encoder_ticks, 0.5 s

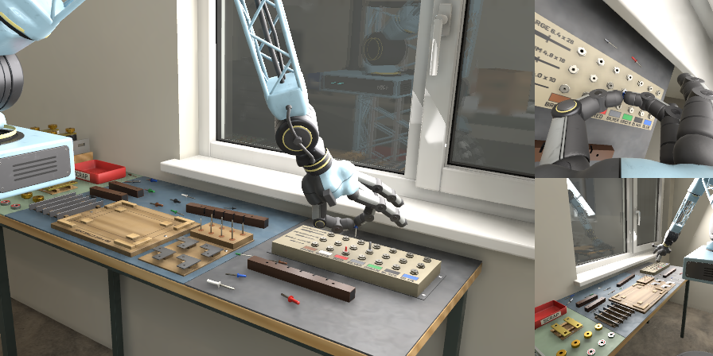R joints 69 47 26 117 4 -13 4, 588 -494 92, 53 -26 -81, 29 -84 46, 0, tips 0 -14 158, 30 96 176, 0 9 160, -30 94 176. Torso joints 513. Camera -450 -945 509, 80 53 -27, 55 -83 2
2835,2582,2341,3379,2099,1897,2089,0,0,-14,158,30,96,176,0,9,160,-30,94,176,513

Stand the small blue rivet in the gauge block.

2928,2661,2414,3325,2211,1744,2272,0,0,-9,155,30,96,176,0,2,156,-30,94,176,513
